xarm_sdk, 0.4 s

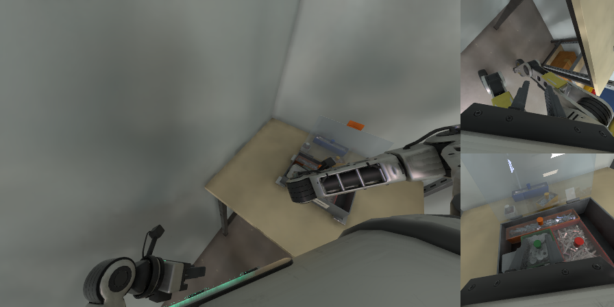R 313 -404 854, 39 -72 -58, -88 -48 0, 32. L 163 60 816, -9 -56 -82, -37 -75 55, 32. Base. Head -18 50. Camera 113 -24 1340, 61 -20 -77, -31 -95 0
right.set_servo_cartesian([313.3, -403.8, 853.9, 179.7, -54.8, -60.9])
right.set_gripper_position(246)
left.set_servo_cartesian([163.1, 59.7, 815.9, 146.2, -8.3, -21.0])
left.set_gripper_position(248)
base.move(0.0, 0.0, 0.0)
head.move(-18.0, 50.3)

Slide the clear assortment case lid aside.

right.set_servo_cartesian([313.4, -403.9, 886.3, 179.6, -54.8, -60.9])
left.set_servo_cartesian([163.0, 59.7, 816.0, 146.2, -8.3, -21.0])
